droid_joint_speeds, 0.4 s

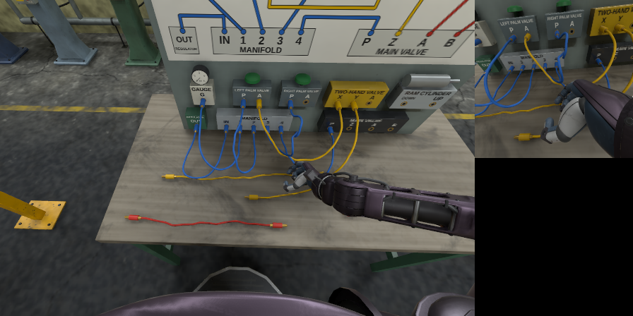R joints 57 67 -98 129 8 -42 134, 408 -128 919, 10 67 -74, 93 -33 -17, 17, tips 14 18 91, 14 61 91, 5 37 62, -9 34 55, -18 33 50. Torso joints 737. Base. Head 2 56. Camera 121 -1 1446, 56 2 -83, 3 -100 0

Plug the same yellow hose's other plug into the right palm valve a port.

[-0.30, -0.40, -0.13, -0.37, -0.77, 0.02, -0.06, 0.78, 0.000, 0.000, 0.000, 0.000, 0.000, 0.000, 0.000, 0.000, 0.000, 0.000, 0.000, 0.000, 0.000, 0.000, 0.000, -0.001, 0.000, 0.000, 0.000, 0.00, 0.00]
